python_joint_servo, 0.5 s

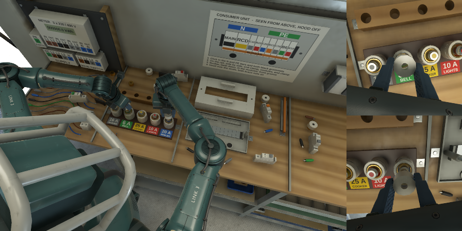R joints 87 -10 -95 56 -90 84 -147, 492 111 104, 1 0 -100, 55 -83 1, 34. L joints 95 72 -107 126 69 -70 60, 414 289 106, 31 0 -95, 1 -100 0, 35. Torso joints 382. Base. Camera 111 -217 943, 40 31 -86, 61 -79 -1
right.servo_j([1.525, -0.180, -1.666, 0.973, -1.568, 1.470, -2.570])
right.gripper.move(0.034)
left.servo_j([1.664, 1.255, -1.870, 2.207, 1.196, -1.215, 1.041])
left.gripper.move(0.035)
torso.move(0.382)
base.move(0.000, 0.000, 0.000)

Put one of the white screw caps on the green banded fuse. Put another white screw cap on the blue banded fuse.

right.servo_j([1.475, -0.197, -1.695, 0.933, -1.592, 1.427, -2.587])
right.gripper.move(0.000)
left.servo_j([1.595, 1.236, -1.895, 2.182, 1.121, -1.157, 1.070])
left.gripper.move(0.000)
